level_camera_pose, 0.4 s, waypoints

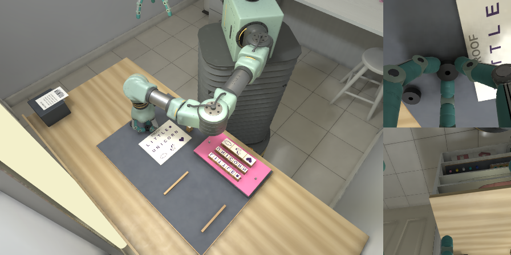R -181 646 1111, 0 100 0, 13 0 -99, 142, tips 0 -82 147, 71 41 147, -71 41 147. L -191 857 598, 0 100 0, 86 0 -51, 20, tips 0 18 146, 15 -9 146, -16 -9 146. Base. Camera 882, -1 82 57, 100 1 0
R455662528500600500513500401142t500500500i500500500m500500500 L452714400500600500586500449020t500500500i500500500m500500500 B500500500

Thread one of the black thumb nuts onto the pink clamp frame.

L459701397500600500588500452005t500492497i489507494m511505495
